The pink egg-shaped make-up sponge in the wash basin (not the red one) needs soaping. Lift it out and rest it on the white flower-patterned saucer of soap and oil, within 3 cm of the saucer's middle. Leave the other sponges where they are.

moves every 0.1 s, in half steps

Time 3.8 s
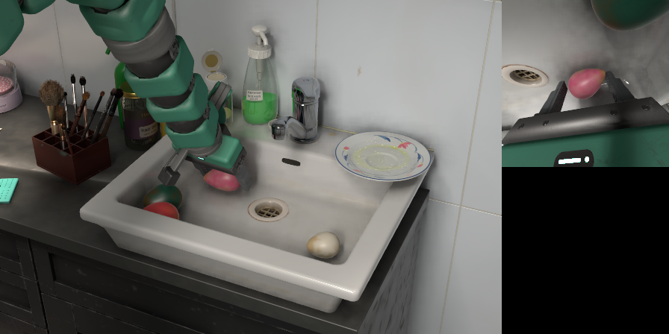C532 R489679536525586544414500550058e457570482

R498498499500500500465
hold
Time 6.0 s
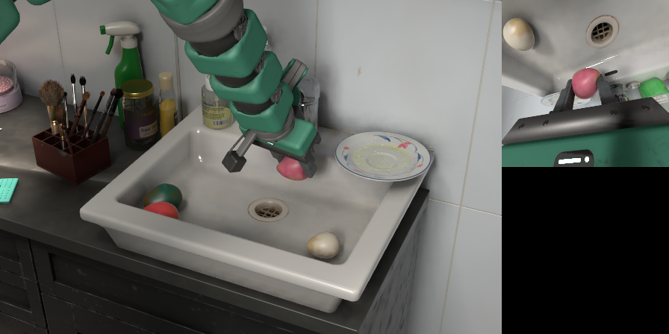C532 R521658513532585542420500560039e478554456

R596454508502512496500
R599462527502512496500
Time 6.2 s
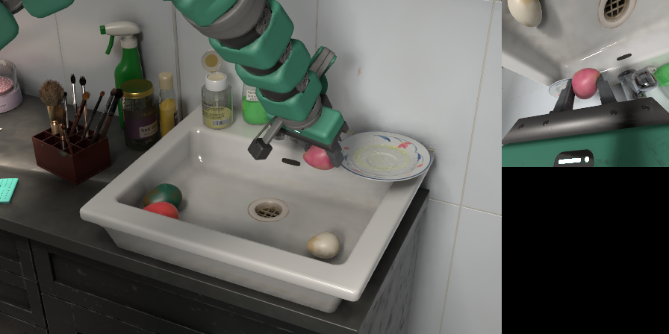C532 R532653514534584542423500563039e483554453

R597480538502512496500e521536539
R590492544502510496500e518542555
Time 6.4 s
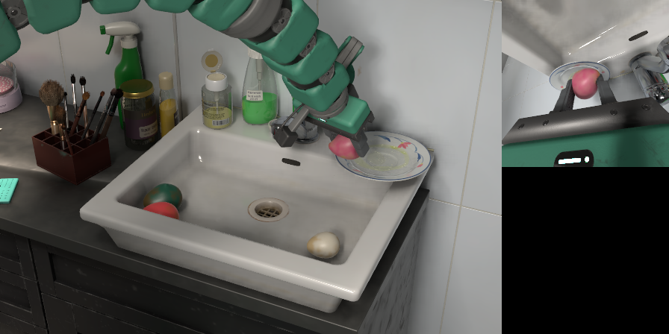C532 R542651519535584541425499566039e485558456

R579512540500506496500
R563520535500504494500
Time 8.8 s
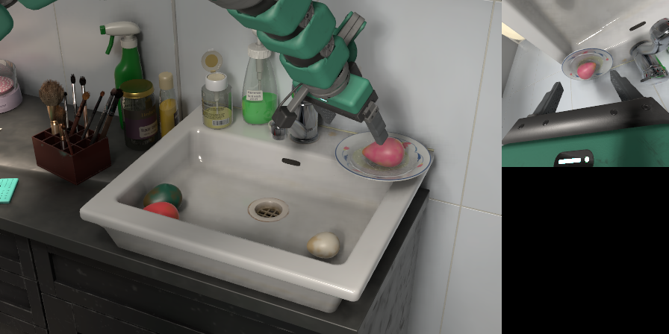C532 R540639510538583541427500568089e484546449

R494490493499500502500
R500496500
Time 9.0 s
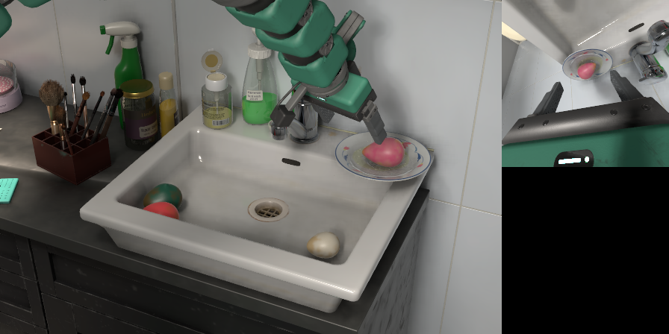C532 R539638510538583540427501568089e484545448

hold
hold
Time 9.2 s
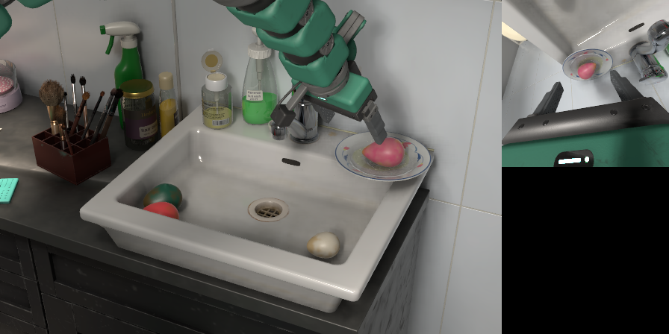C532 R540638510538583540427500568089e484545448

hold
hold
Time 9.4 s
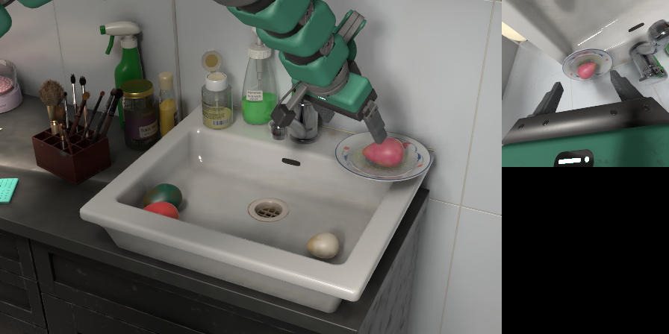C532 R540638510538583540427500568089e484545448

hold
hold
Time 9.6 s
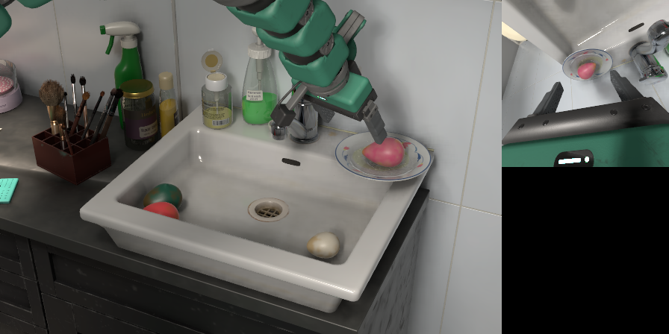C532 R540638510538583540427500568089e484545448

hold
hold
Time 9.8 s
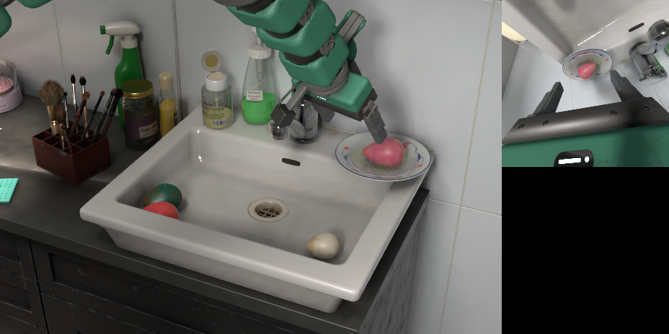C532 R540638510538583540427500568089e484545448

hold
hold
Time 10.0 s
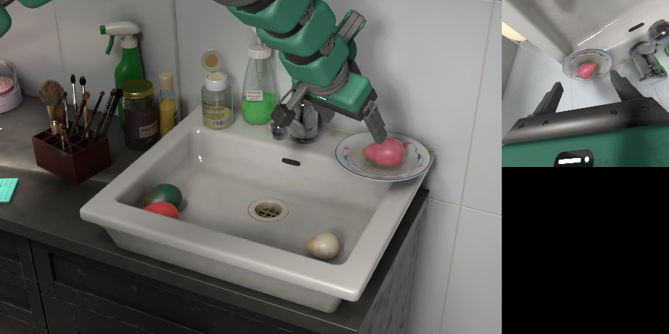C532 R540638510538583540427500568089e484545448

hold
hold
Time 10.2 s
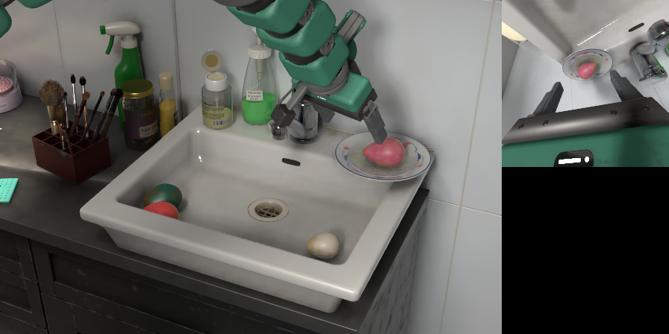C532 R540638510538583540427500568089e484545448

hold
hold
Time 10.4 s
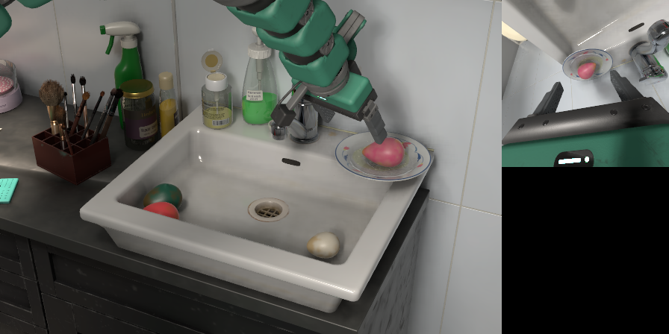C532 R540638510538583540427500568089e484545448

done
